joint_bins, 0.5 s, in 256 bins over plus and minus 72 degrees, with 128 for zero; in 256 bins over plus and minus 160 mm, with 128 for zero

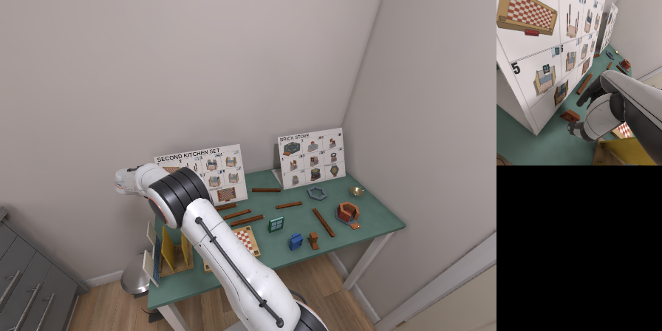R joints -23 50 71 -63 94 98, 698 124 69, 0 0 -100, -1 -100 0, 26, tips 21 33 177, 22 100 178, 9 62 105, -14 57 94, -30 55 85. Torso joints 517. Base. Camera 19 118 797, 71 -36 -61, -45 -89 0

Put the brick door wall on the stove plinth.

128 130 129 129 125 130 49 128 128 128 128 128 128 128 128 128 128 128 128 128 128 128 128 128 128 128
